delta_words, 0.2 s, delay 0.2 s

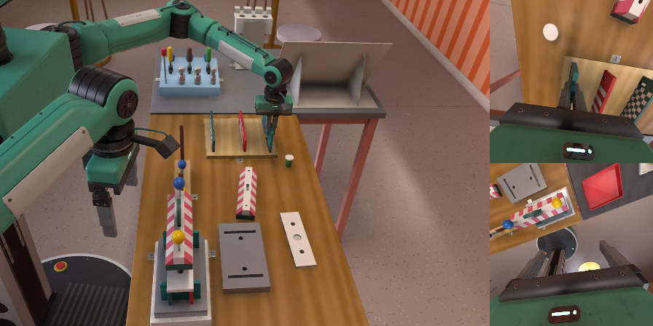R -172 532 525, 0 100 0, -8 0 -100, 110. L 138 814 1161, 0 100 0, -100 0 -8, 6. Base. Camera 890, 4 63 77, 100 -7 0

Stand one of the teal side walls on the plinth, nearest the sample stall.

R right 0 tipaway 0 L left 13 up 29 near 83 cw 14 close 6 B500500500
